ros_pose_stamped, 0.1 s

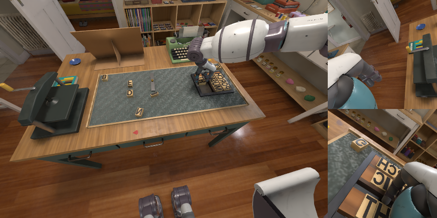R 721 -403 43, 0 4 -100, -6 -100 -4, 33, tips 21 21 153, 21 95 155, 9 55 79. L 370 563 395, 0 0 -100, -88 -48 0, 119, tips 22 14 152, 30 -130 154, 6 -130 154. Base. Camera 220 -16 563, 53 -12 -84, -23 -97 0
right_pose: {position: {x: 0.7212, y: -0.4031, z: 0.0426}, orientation: {x: -0.999, y: 0.032, z: 0.000, w: 0.020}}
right_gripper: {position: 0.0334}
right_thumb: {thumb_x: 0.0210, thumb_y: 0.0213, thumb_z: 0.1532}
right_index: {index_x: 0.0213, index_y: 0.0948, index_z: 0.1548}
right_middle: {middle_x: 0.0088, middle_y: 0.0554, middle_z: 0.0789}
left_pose: {position: {x: 0.3696, y: 0.5631, z: 0.3952}, orientation: {x: -0.860, y: 0.510, z: 0.001, w: 0.002}}
left_gripper: {position: 0.1190}
left_thumb: {thumb_x: 0.0215, thumb_y: 0.0136, thumb_z: 0.1519}
left_index: {index_x: 0.0299, index_y: -0.1296, index_z: 0.1536}
left_middle: {middle_x: 0.0058, middle_y: -0.1302, middle_z: 0.1545}
base: {forward: 0.0000, left: 0.0000, turn_left: 0.000}

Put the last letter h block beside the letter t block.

right_pose: {position: {x: 0.7212, y: -0.4031, z: 0.0433}, orientation: {x: -0.999, y: 0.032, z: 0.000, w: 0.019}}
right_gripper: {position: 0.0361}
right_thumb: {thumb_x: 0.0221, thumb_y: 0.0189, thumb_z: 0.1532}
right_index: {index_x: 0.0207, index_y: 0.0955, index_z: 0.1547}
right_middle: {middle_x: 0.0088, middle_y: 0.0547, middle_z: 0.0795}
left_pose: {position: {x: 0.3694, y: 0.5629, z: 0.3954}, orientation: {x: -0.860, y: 0.510, z: 0.001, w: 0.002}}
base: {forward: 0.0001, left: -0.0001, turn_left: 0.000}
